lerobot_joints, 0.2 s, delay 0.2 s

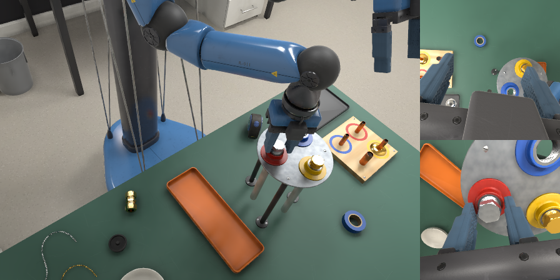R joints -16 25 83 0 -108 56, 561 -81 282, 0 0 -100, 65 76 0, 39. L joints -11 28 111 1 -105 0, 637 104 490, 56 -12 -82, -20 -98 1, 94. Torso joints 845. Base. Camera 725 -541 859, -37 48 -79, 68 72 12
{"right_j1.pos": -15.8, "right_j2.pos": 24.8, "right_j3.pos": 82.7, "right_j4.pos": -0.2, "right_j5.pos": -107.7, "right_j6.pos": 56.2, "right_grip.pos": 41, "left_j1.pos": -11.2, "left_j2.pos": 28.4, "left_j3.pos": 110.8, "left_j4.pos": 0.5, "left_j5.pos": -104.5, "left_j6.pos": 0.1, "left_grip.pos": 100, "t1.pos": 845.0, "forward.pos": 0.0, "left.pos": 0.0, "turn_left.pos": 0.0}

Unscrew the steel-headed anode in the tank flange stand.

{"right_j1.pos": -15.8, "right_j2.pos": 24.6, "right_j3.pos": 83.1, "right_j4.pos": -0.3, "right_j5.pos": -107.6, "right_j6.pos": 105.8, "right_grip.pos": 41, "left_j1.pos": -11.2, "left_j2.pos": 28.4, "left_j3.pos": 110.8, "left_j4.pos": 0.5, "left_j5.pos": -104.5, "left_j6.pos": 0.1, "left_grip.pos": 100, "t1.pos": 845.0, "forward.pos": 0.0, "left.pos": -0.1, "turn_left.pos": 0.0}
